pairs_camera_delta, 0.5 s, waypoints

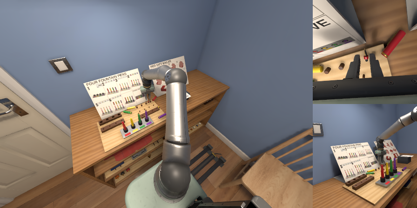R -78 -56 937, -1 73 69, 95 -20 24, 20. Base. Camera 689, 0 -70 -71

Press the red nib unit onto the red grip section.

position x=+0 y=+3 z=+11 rotation rx=+2.1 ry=-0.4 rz=-1.7 | base forward=+0 left=+0 turn_left=+0.0
